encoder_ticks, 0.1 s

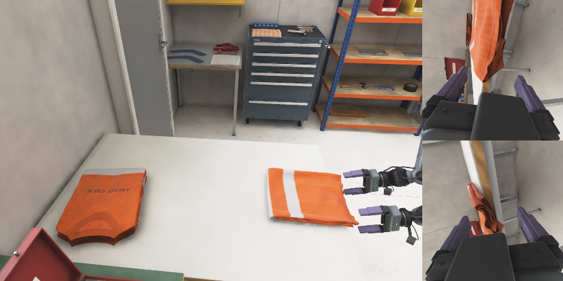R joints -14 -2 -59 37 70 23 137, 251 -104 -1, 96 -1 -27, -27 1 -96, 93. L joints -9 -2 -74 30 76 11 -34, 254 100 -1, 96 -1 -27, -27 0 -96, 94. Torso joints 617. Base. Camera 768 828 869, 8 -81 -58, -100 -9 0
1890,2028,1375,2464,2840,2306,3611,93,1941,2030,1208,2386,2914,2175,1665,94,617,0,0,2048

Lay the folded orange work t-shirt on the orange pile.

1900,2033,1389,2481,2815,2303,3593,94,1943,2033,1259,2415,2876,2209,1628,94,617,0,0,2048
